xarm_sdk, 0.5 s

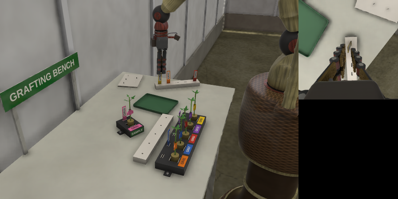R 608 132 109, 0 0 -100, 75 -66 1, 14. Base. Camera -208 1210 669, 56 -68 -48, -77 -63 -1
arm.set_servo_cartesian([608.4, 132.5, 109.0, 179.7, -0.1, 48.6])
arm.set_gripper_position(90)
base.move(0.0, 0.0, 0.0)

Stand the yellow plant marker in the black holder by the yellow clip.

arm.set_servo_cartesian([608.8, 135.4, 96.3, 170.6, -0.3, 48.6])
